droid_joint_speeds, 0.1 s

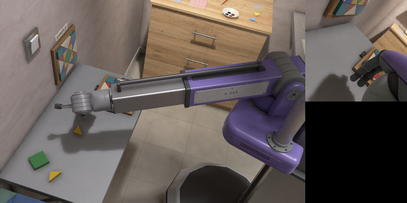R joints -41 82 223 -40 -91 104, 647 362 62, 4 -6 -100, 50 -87 7, 42, tips 15 19 122, 24 76 123, 6 76 123, -9 32 78, -18 32 70. Torso joints 699. Base. Camera 68 1003 1071, 29 -62 -73, -84 -53 12

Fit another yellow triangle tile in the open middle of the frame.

[-0.14, 0.01, 0.127, 0.21, -0.23, 0.41, 0.55, 0.000, 0.000, 0.000, 0.000, 0.000, 0.000, 0.000, 0.000, 0.000, 0.000, 0.000, 0.000, 0.000, 0.000, 0.000, 0.000, 0.000, 0.000, 0.00]
